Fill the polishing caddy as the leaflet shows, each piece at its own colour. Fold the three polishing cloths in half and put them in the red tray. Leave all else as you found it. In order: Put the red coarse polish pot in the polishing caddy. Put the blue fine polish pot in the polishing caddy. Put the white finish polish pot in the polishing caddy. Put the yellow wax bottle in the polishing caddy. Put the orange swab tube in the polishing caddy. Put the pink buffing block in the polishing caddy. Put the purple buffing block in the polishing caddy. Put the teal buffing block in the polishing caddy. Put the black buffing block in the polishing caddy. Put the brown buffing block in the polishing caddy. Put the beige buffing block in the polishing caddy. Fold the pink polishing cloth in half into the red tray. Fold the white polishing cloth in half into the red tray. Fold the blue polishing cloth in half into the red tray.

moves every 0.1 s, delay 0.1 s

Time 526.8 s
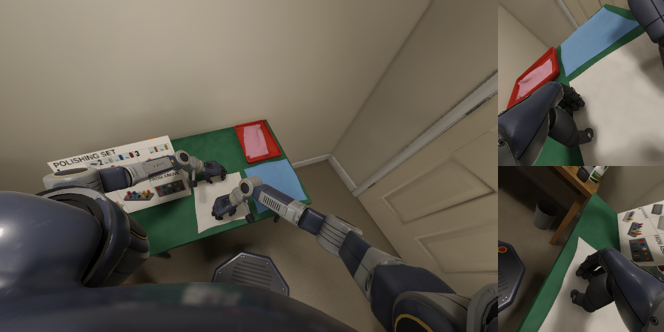C556 R473685308498600500403498475027t515525623i521566625m504568625r487566622l472568609e560620273 L458684353502600500407502464045t515483624i521424625m504424625r488423621l472421609e396590294 E512556

R504503500i500496500m500495500l501496500
R505503500i500495500m500494500r500495500l500495500
R506504501i500494500m500495500l500496500
R506504501i500498499m500495500r500495499l500496500
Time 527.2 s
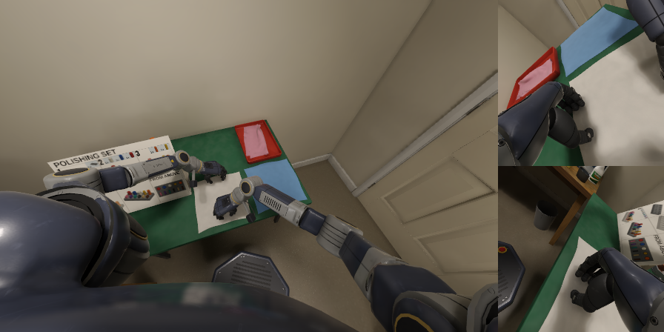C556 R474685308497600499403497475025t515524623i521566626m504562625r487561622l472562609e560620273 L458685354502600500407502464045t515483624i521424625m504424625r488423621l472421609e396590295 E512556

R507504501i500498499m500495500r500496499l500496500
R507504501t500503500i500493498m500499499r500496500l500496500
R506504500t501517496i499485496m500497498
Rt503530490i499477493m501493496r500498500l500498500
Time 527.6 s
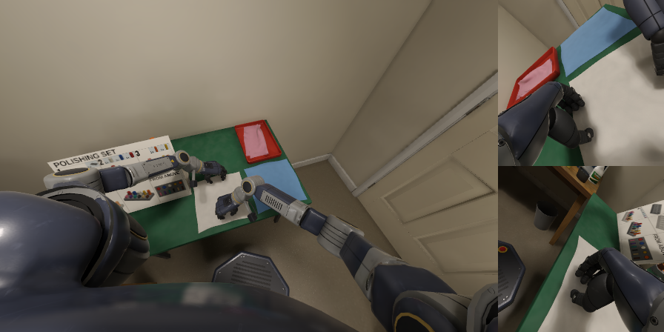C556 R475685309497600499403497475021t515526623i521566626m504558625r487557622l472558609e561620273 L458685353502600500407502464045t515483624i521424625m504424625r488423621l472421609e396590295 E512556

Rt504535485i499474490m501491496r500498500
Rt503526488i499480492m501491497r500497500l500497500
Ri497482493m500492498r500496500l500496500
Rm500491497r500496500l500495500
